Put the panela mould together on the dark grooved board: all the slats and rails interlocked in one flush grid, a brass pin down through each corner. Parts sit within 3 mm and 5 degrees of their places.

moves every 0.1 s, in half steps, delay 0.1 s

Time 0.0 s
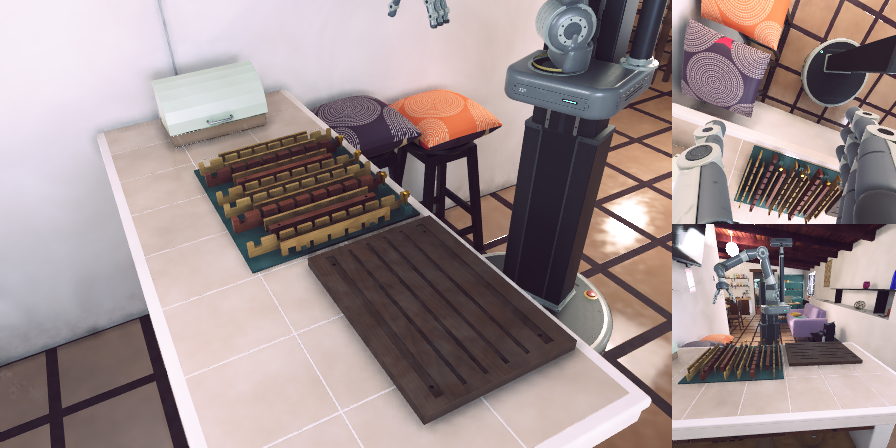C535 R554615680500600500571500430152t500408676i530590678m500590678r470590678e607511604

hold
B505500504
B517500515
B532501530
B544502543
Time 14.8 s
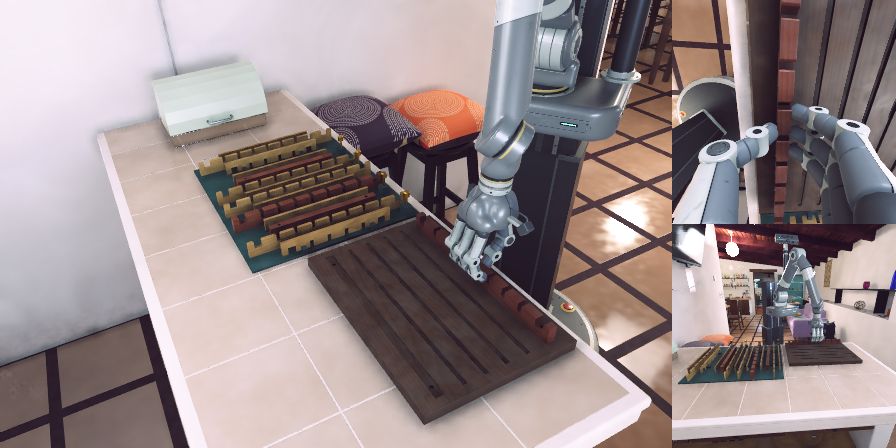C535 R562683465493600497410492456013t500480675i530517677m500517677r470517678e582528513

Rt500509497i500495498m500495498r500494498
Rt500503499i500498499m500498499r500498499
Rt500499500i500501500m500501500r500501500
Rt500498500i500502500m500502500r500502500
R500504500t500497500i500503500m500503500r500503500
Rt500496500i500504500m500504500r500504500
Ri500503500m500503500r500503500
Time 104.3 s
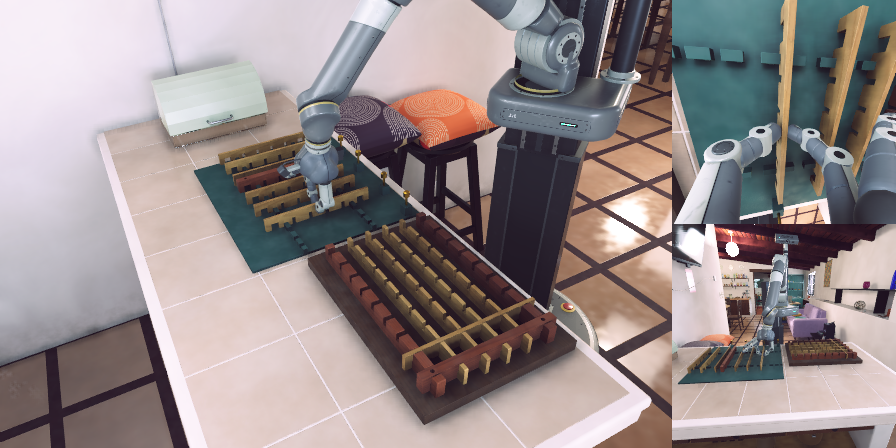C535 R476688537491598519457479588004t500484676i530621661m500512678r470624657e545544533

Rt500517492i500494505m500474486r500493506
R500498500t500517492i500493505m500474487r500492506
R500488500i500493505r500492506
R500474500i500494504r500492506
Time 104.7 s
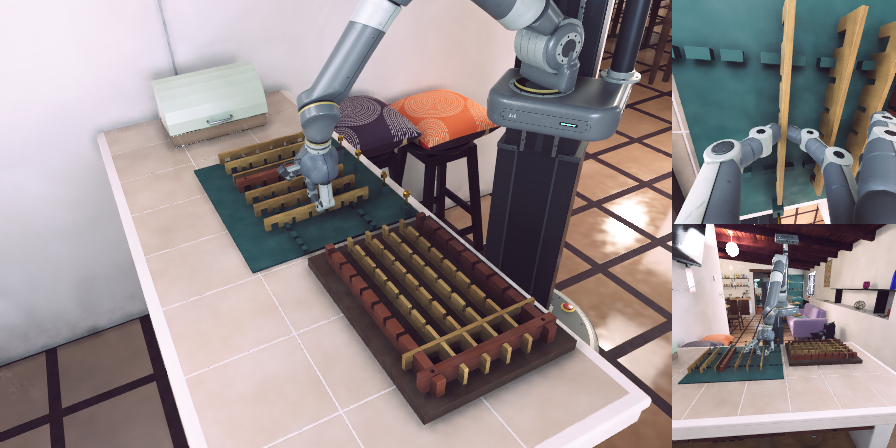C535 R476688537491598519457479588001t500485675i530613667m500511677r470616664e545544533

R501452501i500494504r500492505
R503432497i500494504r500492505
R508430486i500494503r500493505
R521440470500500500500r500492504
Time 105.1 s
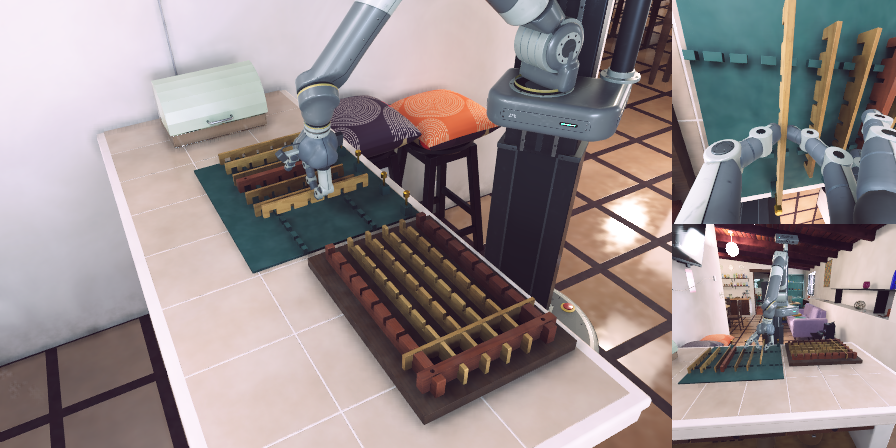C535 R477676536491598519457479588001t500486675i530606671m500511677r470606671e550538534

R535460444t500517492i500497501r500495503e538472490
R550478423499500499500i500495503r500500499
R557492413i500494503r500498501
R558498412
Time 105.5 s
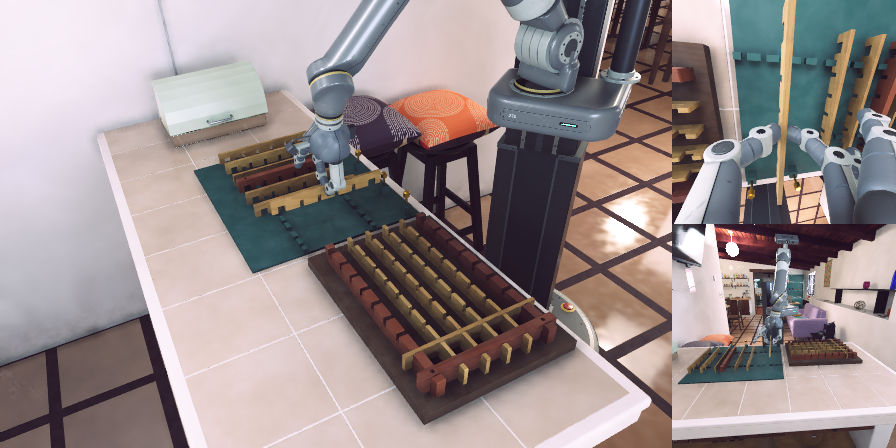C535 R485668523491598518457480588001t500486675i530601674m500511677r470602673e559532532

R558500409499500499500
R558500409i500497501r500497501
R560500410
R560500410499500499500
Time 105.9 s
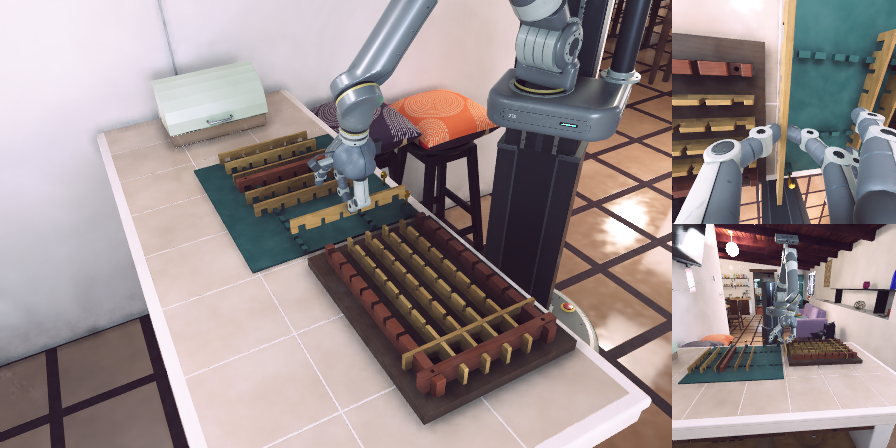C535 R498668503491598517457481588001t500486675i530596676m500511677r470598675e566530523

R560500410r500497501
R558502412499500499500e522504471
R558500412
R557500410497500497500
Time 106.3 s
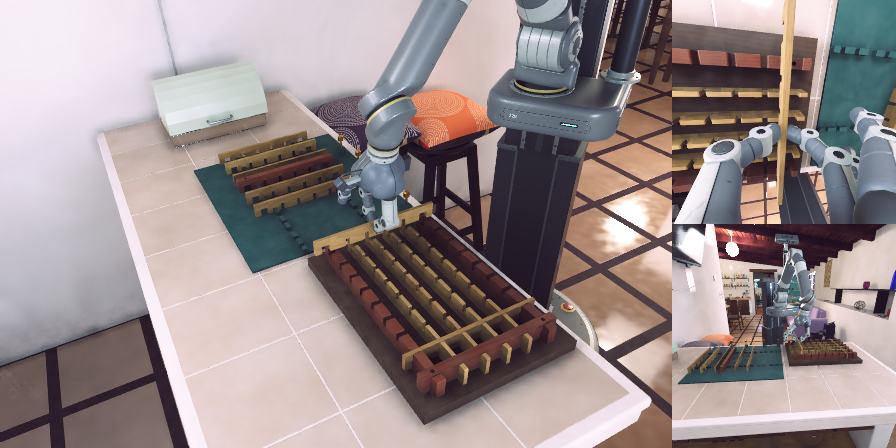C535 R512669483492598517457481588001t500486675i530595676m500511677r470595676e573531516

R558500409
R558500409
R560500410497498500500
R558500412
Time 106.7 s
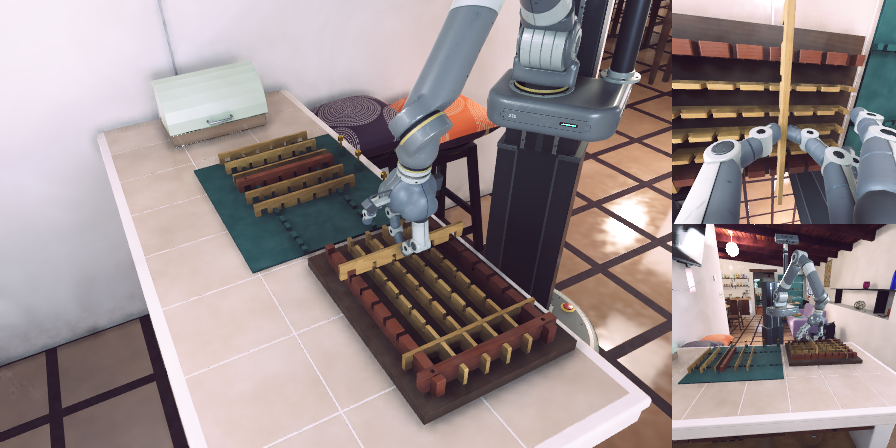C535 R525669463493598516457483588001t500486675i530595676m500511677r470595676e578534508

R558498412499500499500
R558500412
R554502413499500499500e517524466
R551504422496500499500e512524470
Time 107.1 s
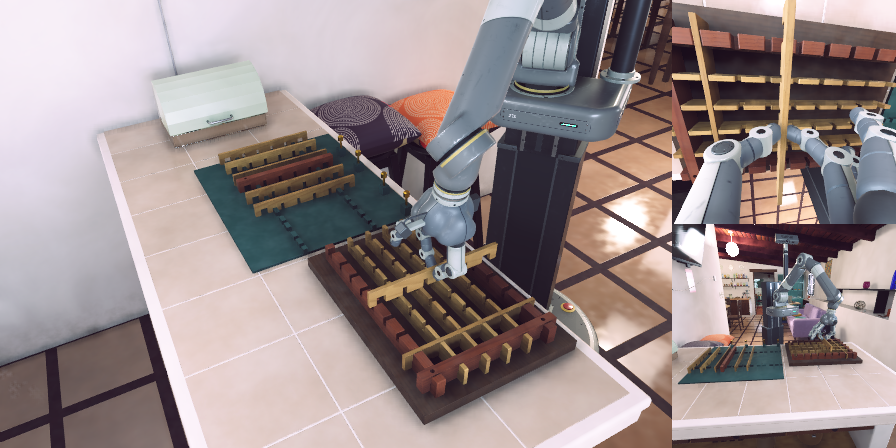C535 R538669444493599515456483588001t500486675i530595676m500511677r470595676e584538499

R537512442e510524473
R524520464e505522477
R511518483e501514487
R501508496
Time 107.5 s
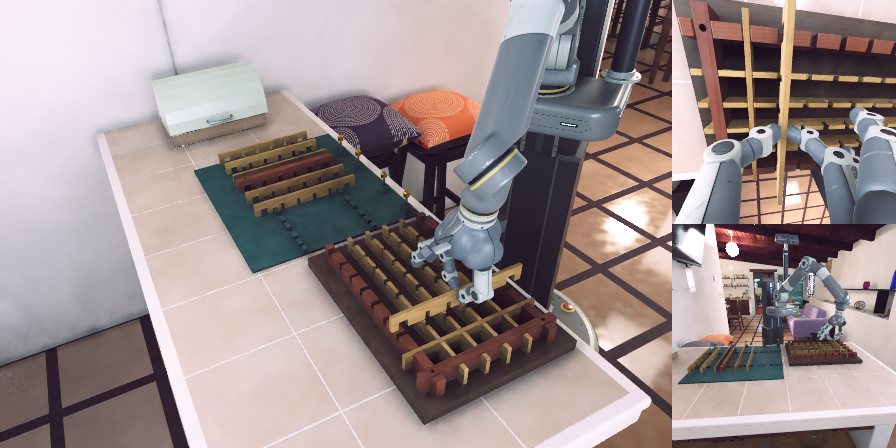C535 R545672432493599514456485589001t500486675i530595676m500511677r470595676e587544492

hold
hold
hold
R499512501
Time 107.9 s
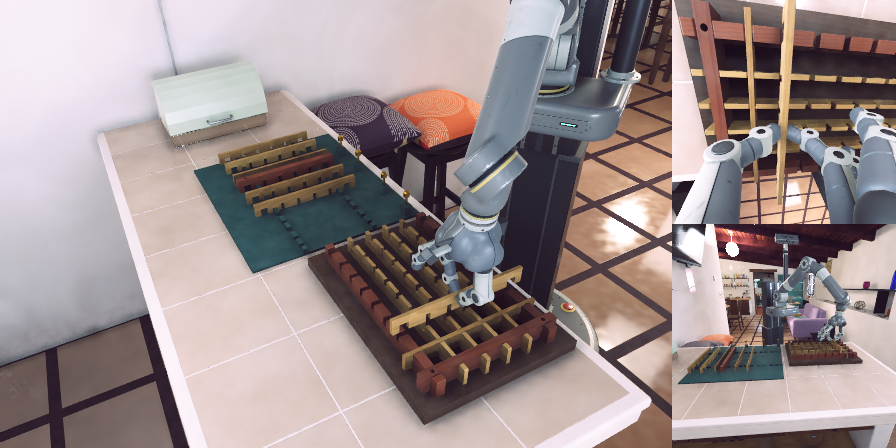C535 R545672432493599513456485589001t500486675i530595676m500511677r470595676e587544493

R496524504497500500500
R496528501
R497524500
R500520500
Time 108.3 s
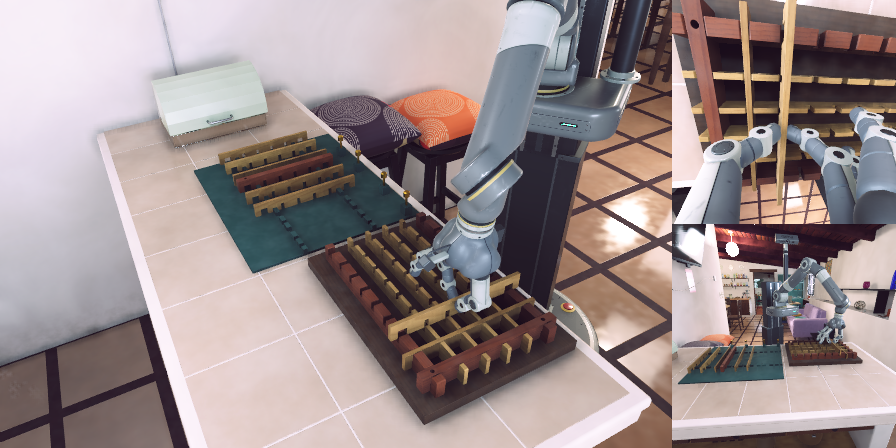C535 R544677433494599512456486589001t500486675i530595676m500511677r470595676e586546492

R500516500
R499510499
R497504500
R500502500
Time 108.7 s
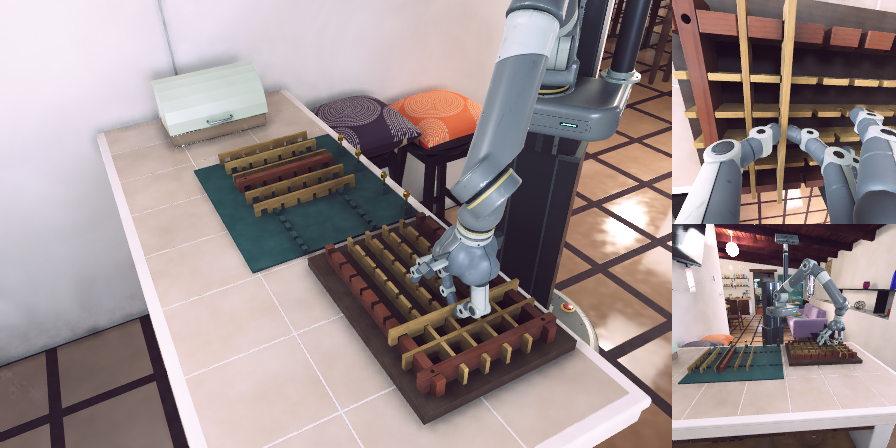C535 R544680432494599512456486589001t500486675i530595676m500511677r470595676e585548490

R503504503
R503510503
R500516500
R497520500
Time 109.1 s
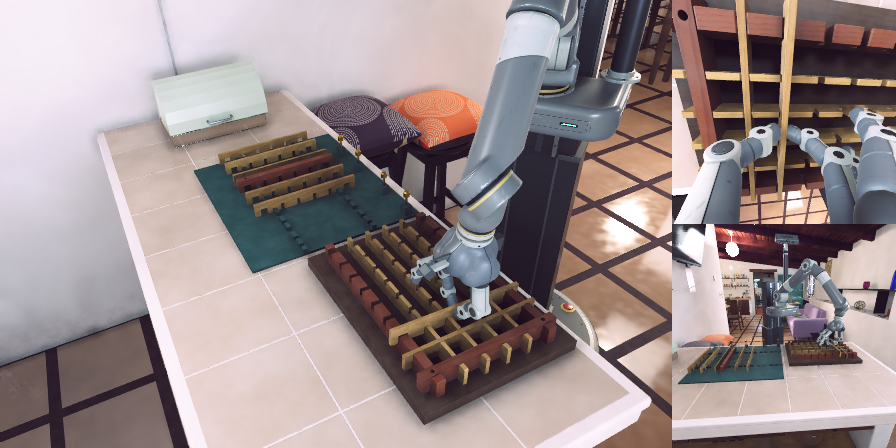C535 R545681433493599512456486589001t500486675i530595676m500511677r470595676e585548490

R499518499
R500510500
hold
hold
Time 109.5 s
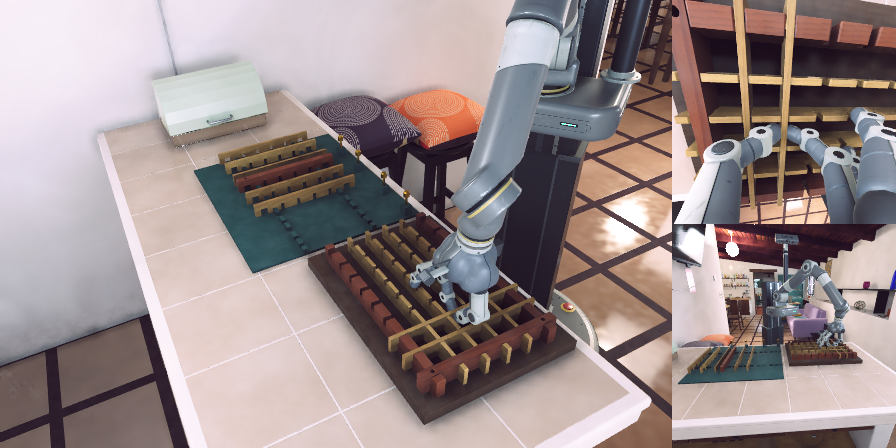C535 R544684432493599513456485589001t500486675i530595676m500511677r470595676e585550489

Rt500509497m500487495
Rt500499500m500499500r500501500
Rt500498500m500501500r500501500
Rt500497500m500502500r500499500
Rt500496500m500503499r500499500
hold
Rt500498500
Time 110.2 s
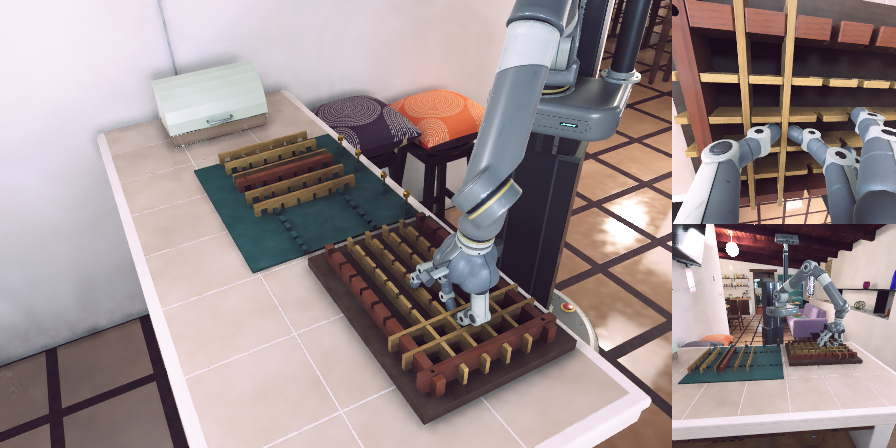C535 R544684432493599513456485589007t500483675i530596676m500514678r470596675e585550488

Rt500499500
R500498503t500500499
R500486503t500500499
R497472506t500500501i500529482r500528482
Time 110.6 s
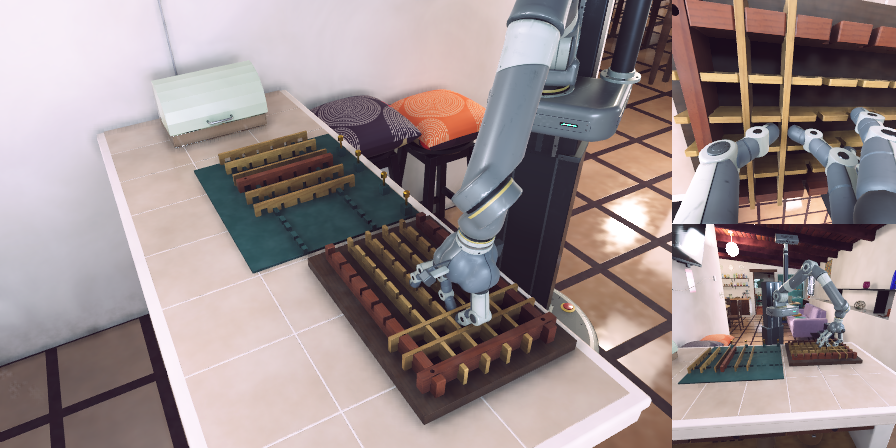C535 R545684433493599513456485589010t500481674i530595676m500515677r470596676e585550488

R492460511t500503500i500525485m500494498r500525485
R479466533t500508498i500515491m500486495r500515492
R464478557t500500501i500510492m500499500r500510492
R451490576501500499500t500497502m500507503e474472539
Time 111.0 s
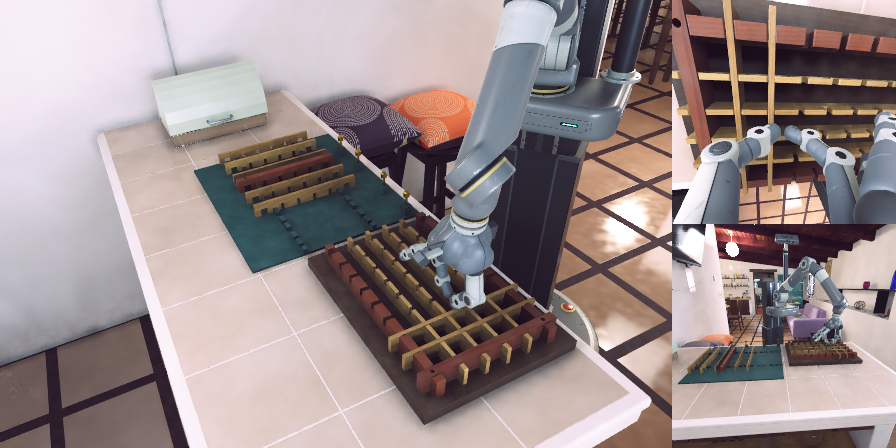C535 R541677438493599512456486589000t500485674i530617663m500508674r470618663e585545493

R446496587503500500500t500495502m500510504e469476540
R443500590t500497501r500505496
R445500591
R443500593503500500500
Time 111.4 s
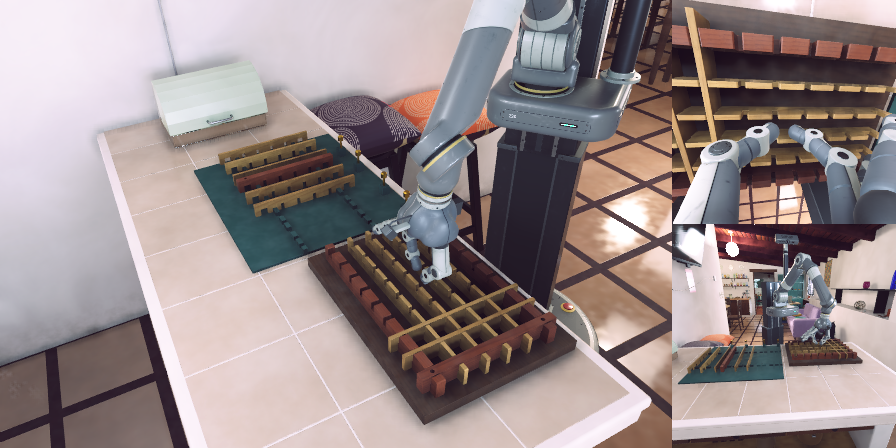C535 R529676457493599513456486589012t500481676i530624657m500516678r470622659e579539502

R443500590
R444500588
R445498591501500501500
R443498593503500503500
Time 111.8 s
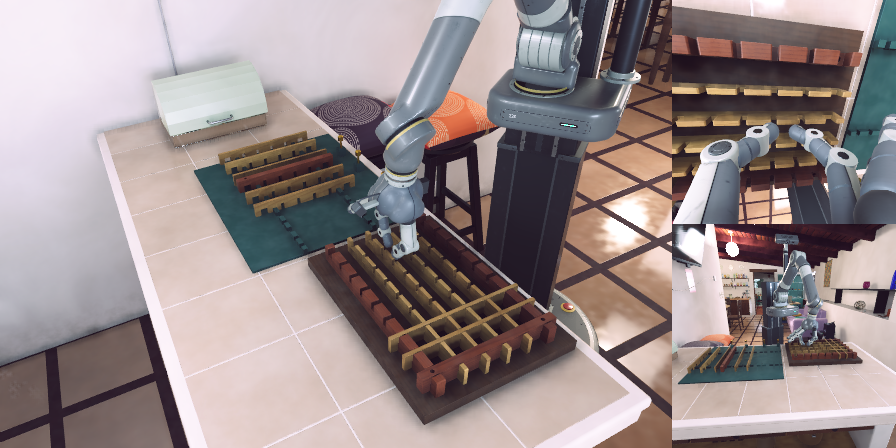C535 R515676479493599514456485588012t500481676i530624657m500517678r470625657e572534512

R445500591e468494536
R444500588503500500500e465496539
R443500590e467498537
R443500590501500501500e471500536
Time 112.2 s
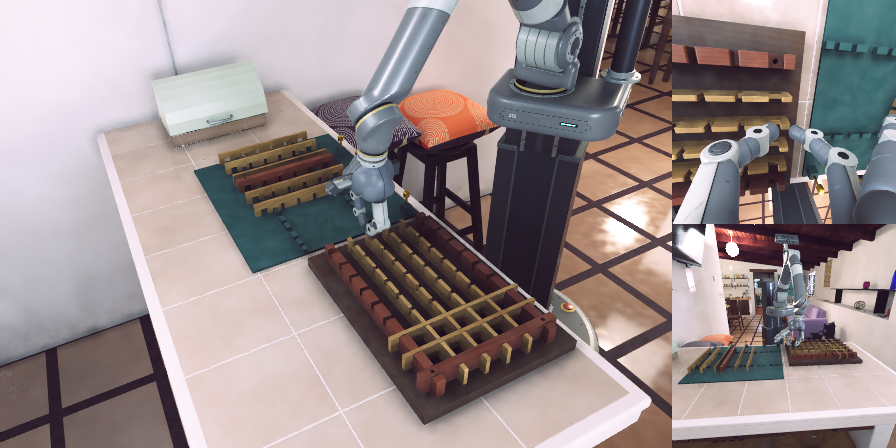C535 R504676497493599515456483588012t500481676i530624657m500517678r470625657e567533518

R445500591e471502536
R445500591501502501500e469504537
R442500591504502501500e468506539
R443500590
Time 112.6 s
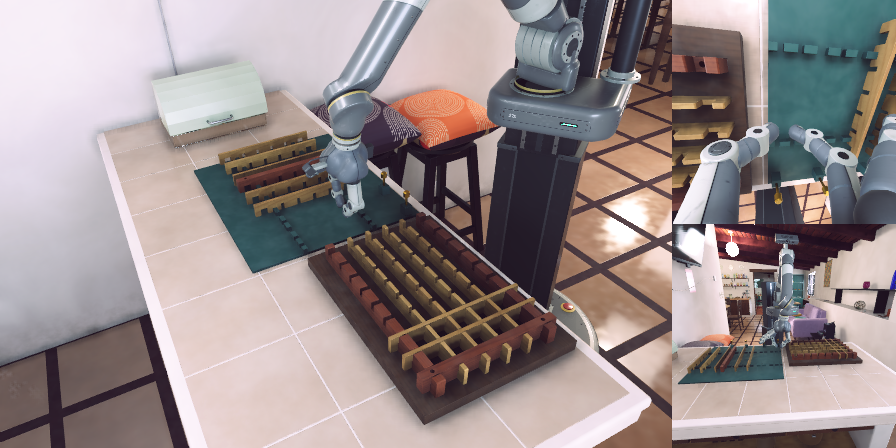C535 R492676517492598516457482588012t500481676i530624657m500517678r470625657e560533527

R446500590
R445500591501500501500
R443500590
R446502587501500501500
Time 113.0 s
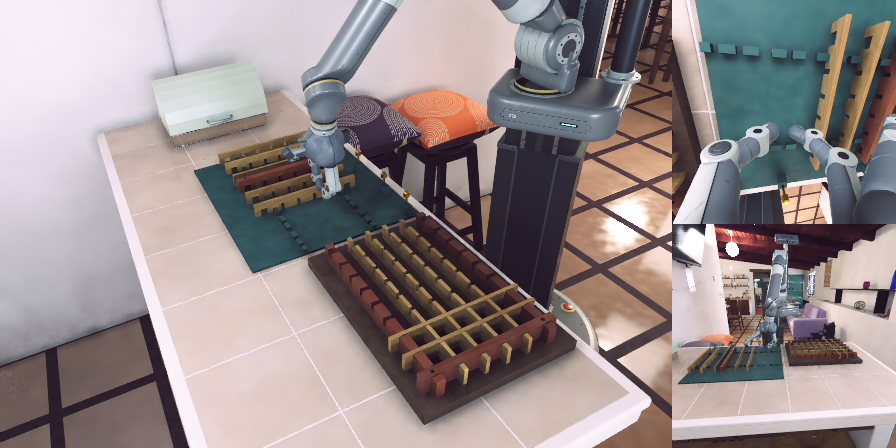C535 R479676537492598518457481588012t500481676i530624657m500517678r470625657e552536536

R449506584
R460514567501500501500
R475526540
R489528517
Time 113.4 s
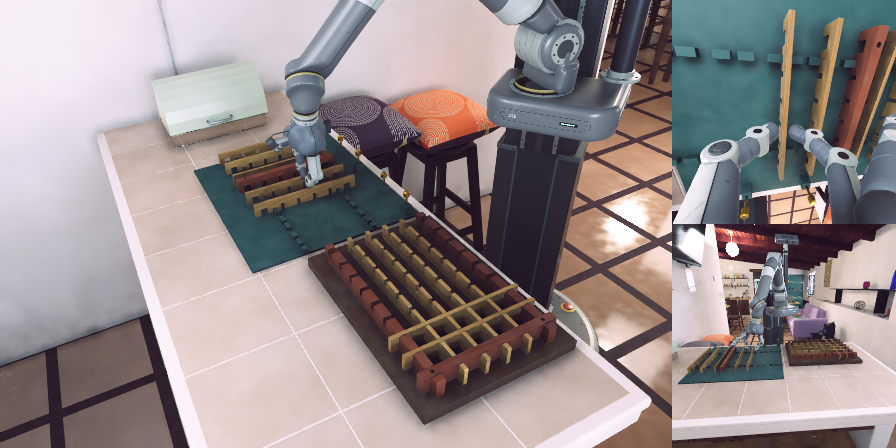C535 R469678553492598518457480588012t500481676i530624657m500517678r470625657e545540544

R496516504
hold
R500500500
hold
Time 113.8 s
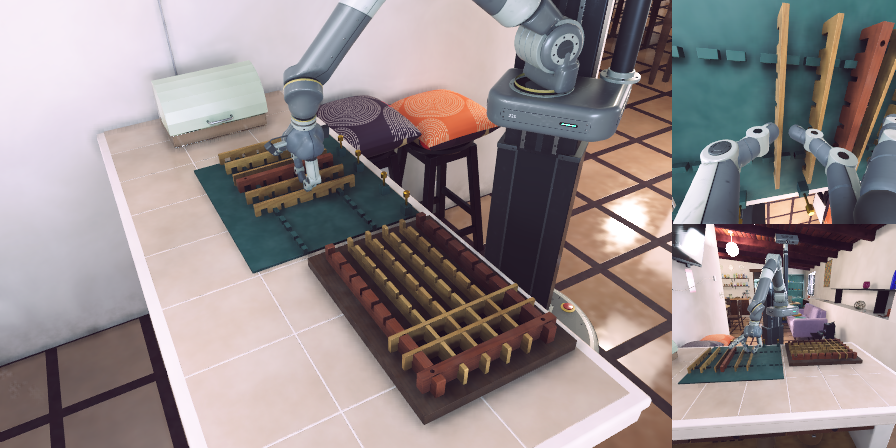C535 R468681554491598518457480588012t500481676i530624657m500517678r470625657e543543544

hold
R499518499501500501500
R499534499
R500532497
R499520499499500501500
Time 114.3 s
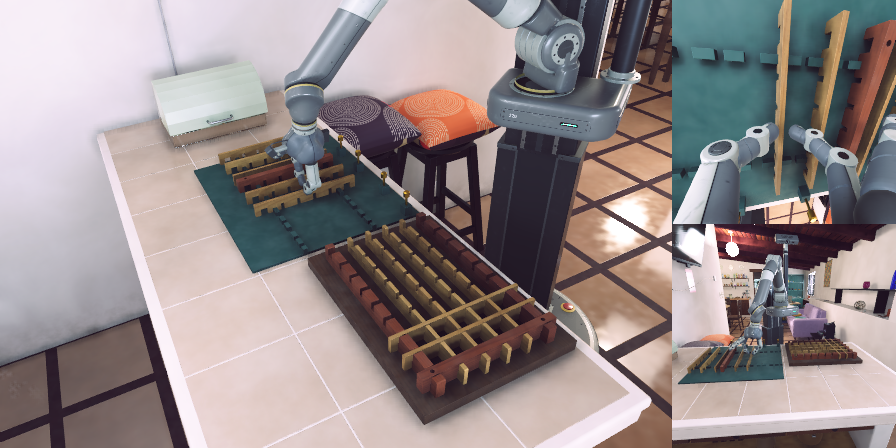C535 R468685554491598519457479588012t500481676i530624657m500517678r470625657e541545543

R500508500
hold
hold
Rt500504500m500496500
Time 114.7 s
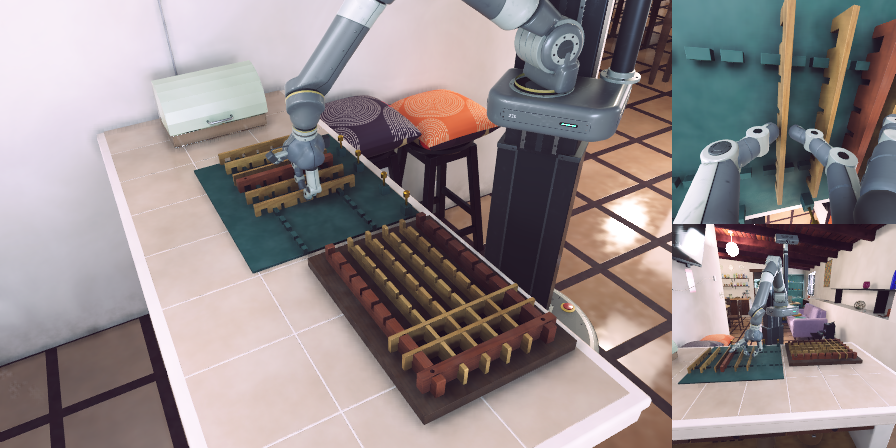C535 R468688554490598518457479588012t500481676i530624657m500517678r470625657e540546543

Rt500505500m500495500
Rt500505500m500495500
Rt500505500m500495500
Rt500503499m500494498r500499501
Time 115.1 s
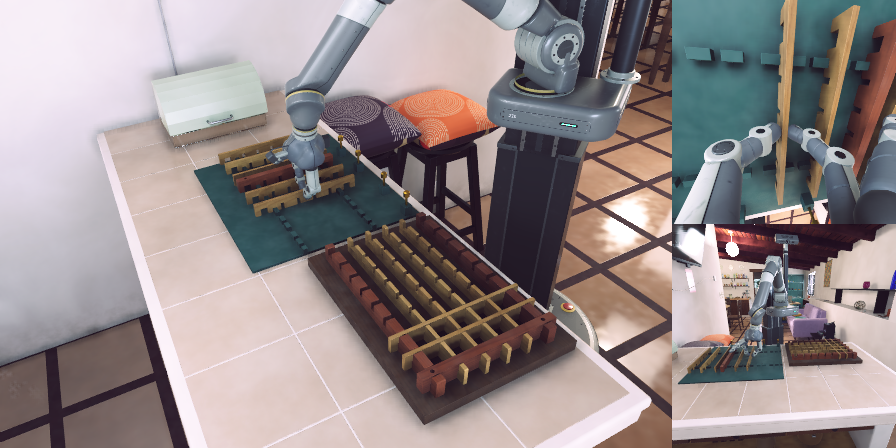C535 R468688554490598518457479588005t500484676i530624657m500514679r470625657e540546543

Rt500510495i500497503m500483492r500495504
Rt500516492i500493506m500474486r500493506
Rt500518491i500493506m500472485r500493506
R500498500t500518492i500492506r500492506
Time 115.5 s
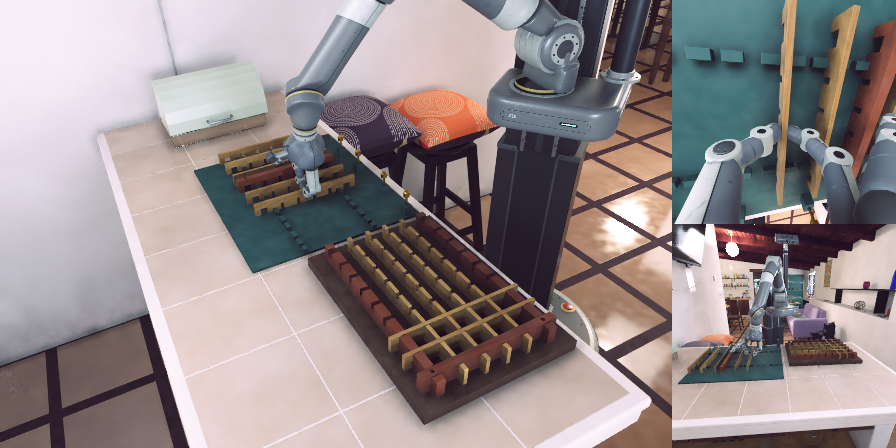C535 R468688554490598518457479588002t500486675i530620661m500511677r470620661e540546543

R500488500i500492506r500492506
R500474500t500518492i500492506r500492506
R501452501i500492505r500492505e520472511
R501436499i500492505r500492505e528462511
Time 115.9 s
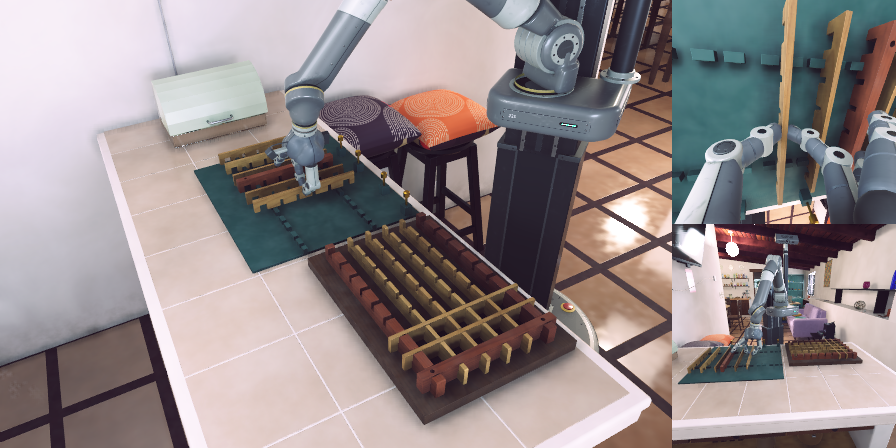C535 R468682554490598518457479588001t500486675i530610669m500511677r470610668e543543544

R508432489i500494504r500493504e534460502
R517438472i500493504r500492504e537464494
R532458447e538470481
R547478426i500497501r500494503e536476468
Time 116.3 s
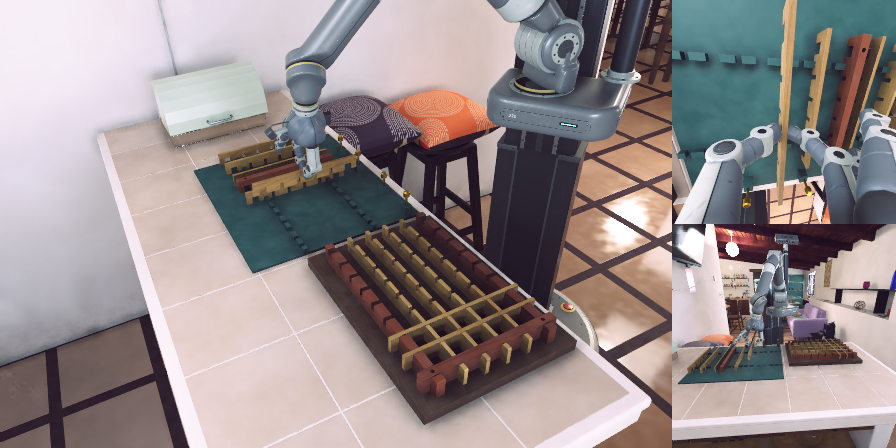C535 R470670550490598518457479588001t500486675i530603673m500511677r470602673e549536544

R554490416i500497501r500494503
R557496413499500499500i500497501
R557500413i500496502
R556500412i500495502
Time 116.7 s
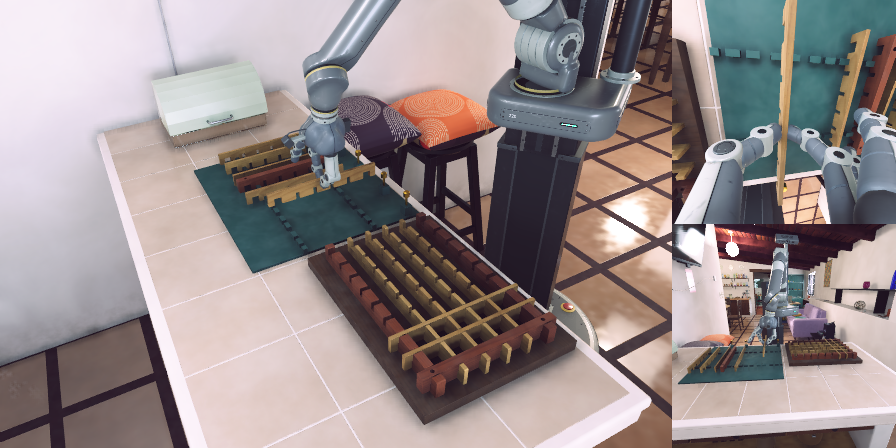C535 R484668529490598518457480588001t500486675i530598675m500511677r470595676e559531534

R557500410499500499500
R558500412
R557500413497500497500
R556500412
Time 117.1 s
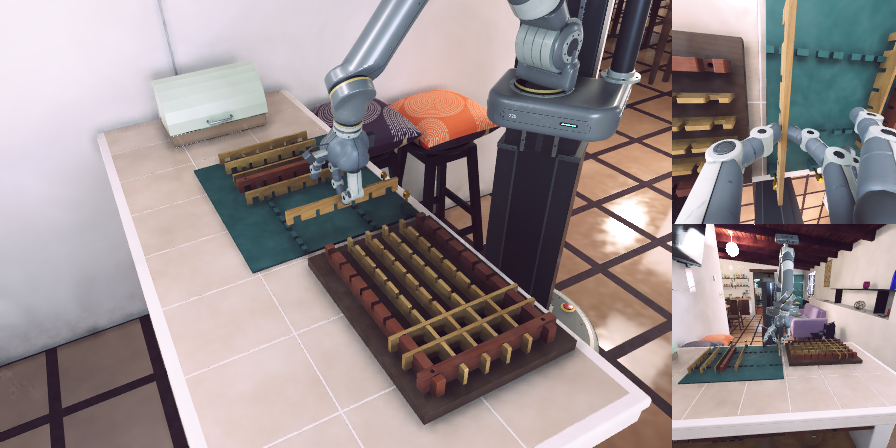C535 R495668512491598517457481588001t500486675i530594676m500511677r470595676e564530528

R556500412e522500471
R557500410
R557500413499500499500
R558500412
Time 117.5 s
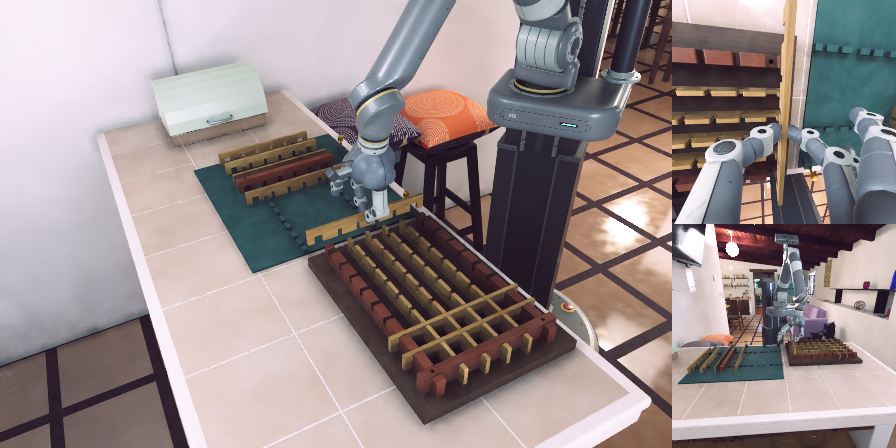C535 R508668492492598516457482588001t500486675i530594676m500511677r470595676e570529521

R556500412499500499500
R556500412497500497500
R557500413
R557500413
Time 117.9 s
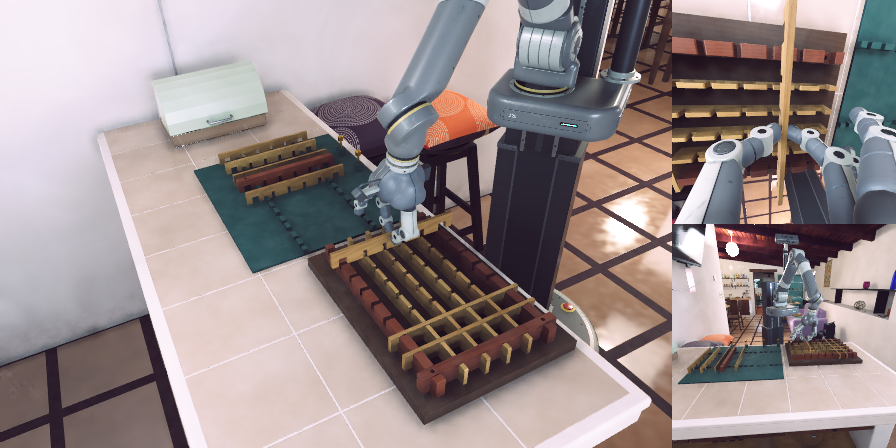C535 R520668473493599515457483589001t500486675i530594676m500511677r470595676e576531513

R556500412e521514467
R557500413499500499500e517516469
R553500417
R549504424497500500500
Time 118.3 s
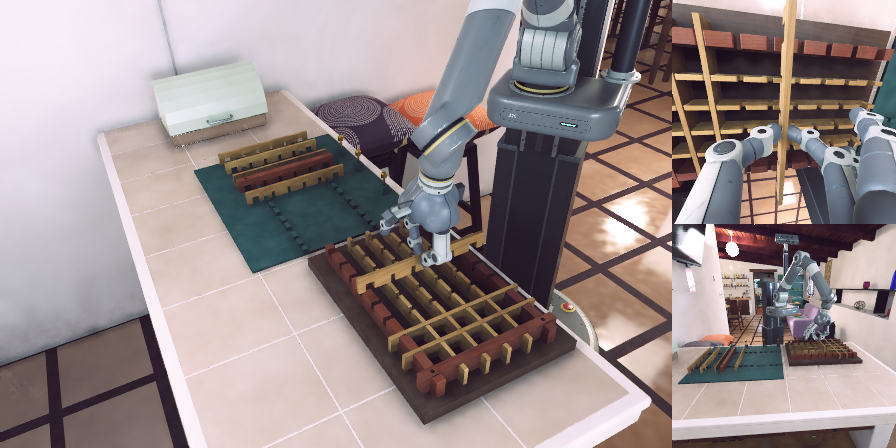C535 R533668454493599515457484589001t500486675i530594676m500511677r470595676e581535505

R536514443
R524520467499498499500
R508516486
R501508496
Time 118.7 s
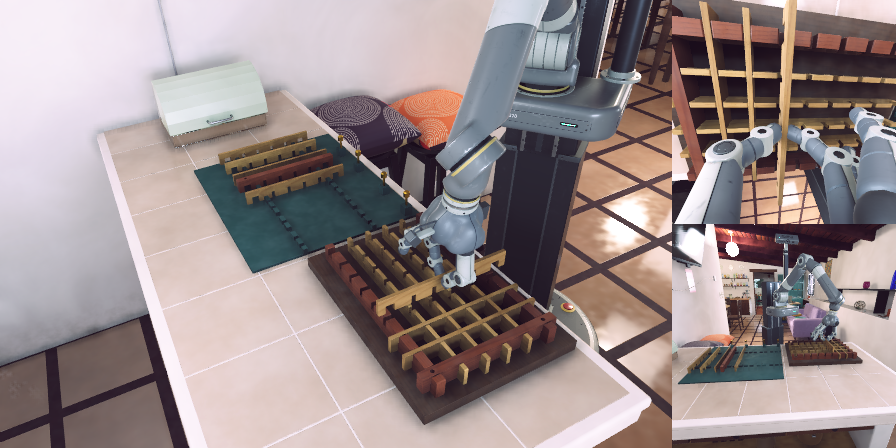C535 R540672443494599514456484588001t500486675i530594676m500511677r470595676e584539498

hold
hold
hold
hold
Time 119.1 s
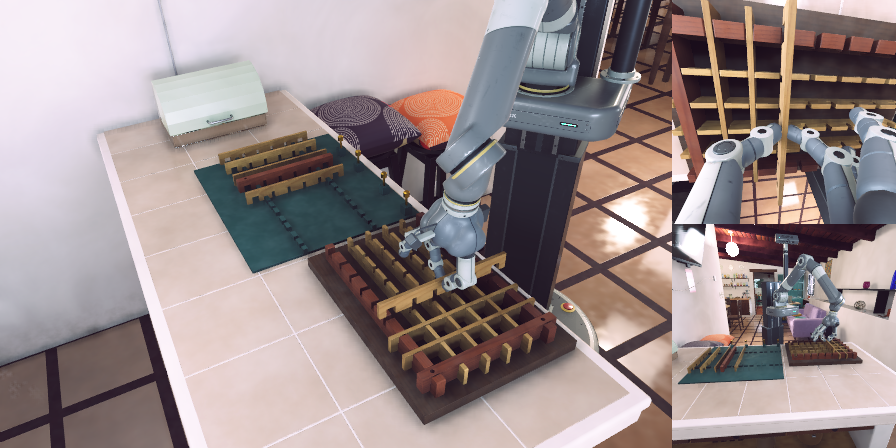C535 R540672443494599514456485589001t500486675i530594676m500511677r470595676e583540498

R497512500
R496526501499502501500
R497530500
R500526500
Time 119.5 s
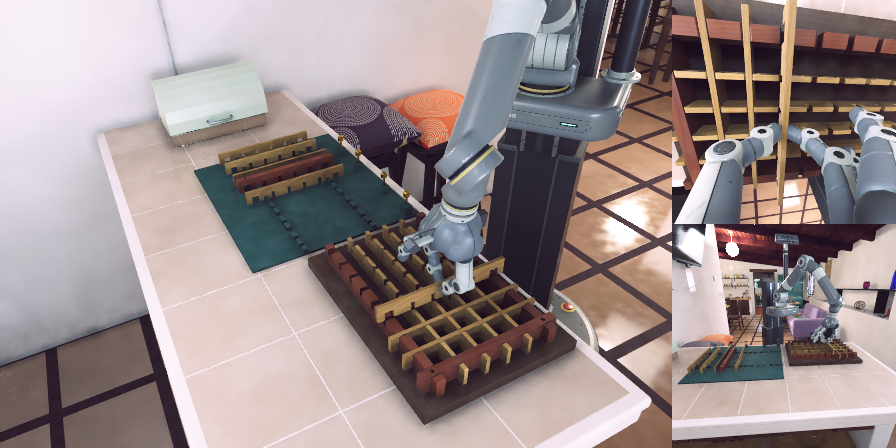C535 R539676443493599513457485589001t500486675i530594676m500511677r470595676e583541497

R500520500
R500514500
R497510500
R497506500
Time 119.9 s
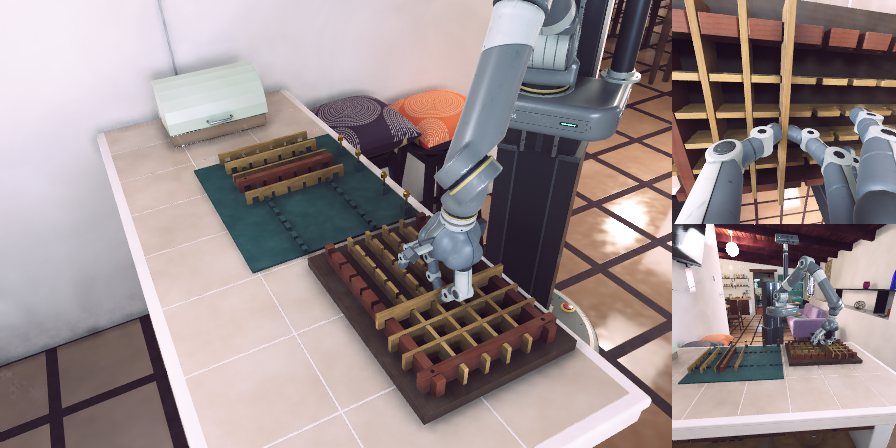C535 R539680443493599513457485589001t500486675i530594676m500511677r470595676e582544495

R500504500
R503506503
R501512501
R499516499
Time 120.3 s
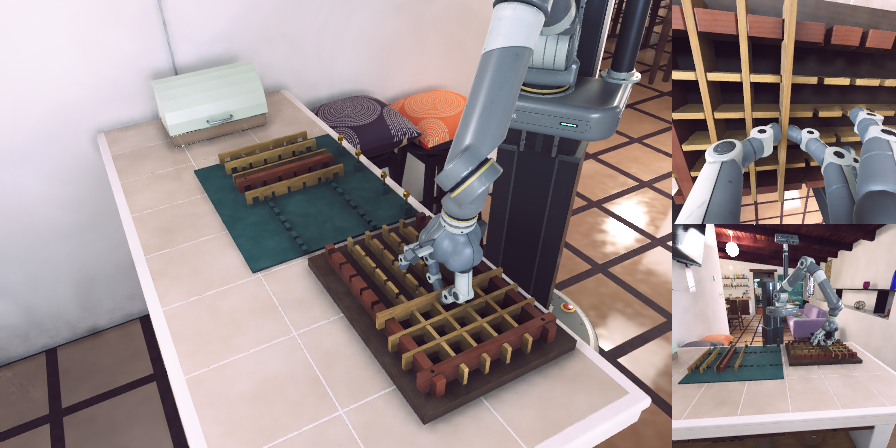C535 R540681443493599513457485589001t500486675i530594676m500511677r470595676e582544495

R499518499
R500516500
hold
R499506501
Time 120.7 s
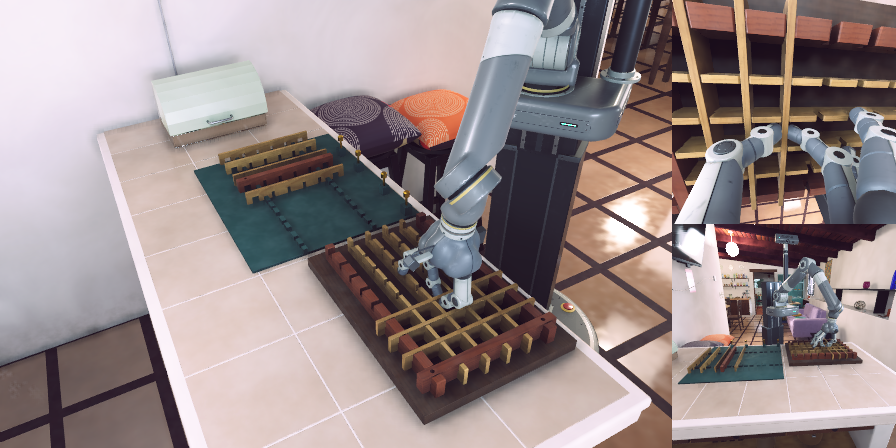C535 R539684442493599513457485589001t500487675i530594676m500511677r470595676e581546493

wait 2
Rt500509496m500486494
Rt500501500m500499500
Rt500498500m500501500
Rt500497500m500502500
Rt500496500m500503500
R500504503t500495500i500506497m500505500r500506497
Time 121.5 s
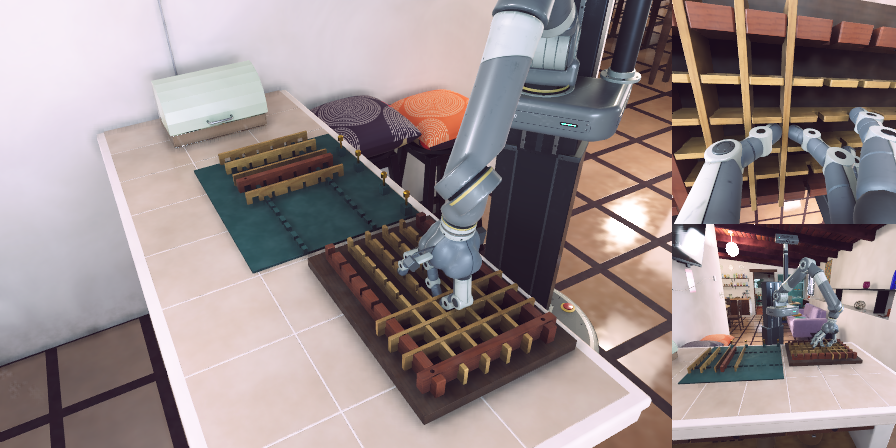C535 R539684442493599513457485589006t500485676i530594676m500514678r470595676e582546493

Rt500494500i500521488r500513493
Rt500493501i500519489r500524485
Rt500493501i500524484r500523485
Rt500494501i500514490r500517487
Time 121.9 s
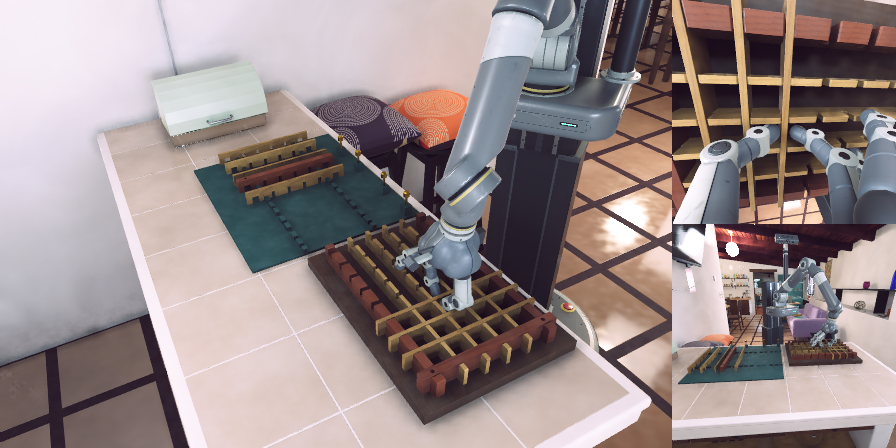C535 R539684443493599513457485589013t500481675i530610668m500518678r470607670e581546493

R503496497t500494501i500510492
R503484497
R499470501t500499500m500497499
R492460514t500508498i500500499m500488496r500497503
